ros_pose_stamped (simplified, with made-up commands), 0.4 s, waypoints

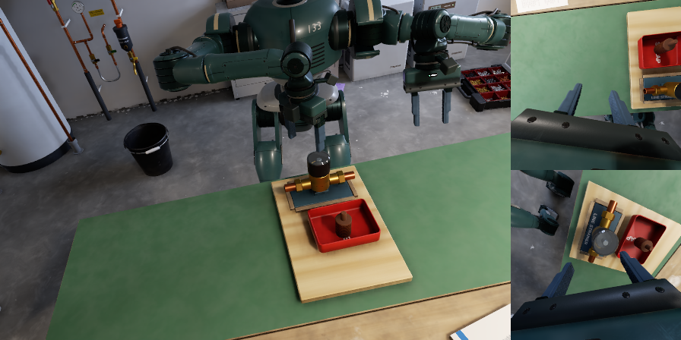R 421 11 200, 6 3 -100, 73 68 6, 85. L 419 303 226, 33 6 -94, -12 -99 -11, 50. Base. Camera 1154 -6 777, -73 -12 -67, -4 99 -14
right_pose: {position: {x: 0.4213, y: 0.0105, z: 0.1997}, orientation: {x: 0.397, y: 0.917, z: 0.026, w: 0.021}}
right_gripper: {position: 0.0847}
left_pose: {position: {x: 0.4194, y: 0.3034, z: 0.2261}, orientation: {x: -0.983, y: 0.068, z: -0.166, w: 0.042}}
left_gripper: {position: 0.0505}
base: {forward: 0.0000, left: 0.0000, turn_left: 0.000}

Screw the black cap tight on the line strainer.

right_pose: {position: {x: 0.3895, y: -0.0620, z: 0.2236}, orientation: {x: 0.300, y: 0.947, z: 0.078, w: 0.087}}
left_pose: {position: {x: 0.4192, y: 0.3030, z: 0.2263}, orientation: {x: -0.983, y: 0.068, z: -0.166, w: 0.043}}
base: {forward: -0.0001, left: 0.0000, turn_left: 0.000}
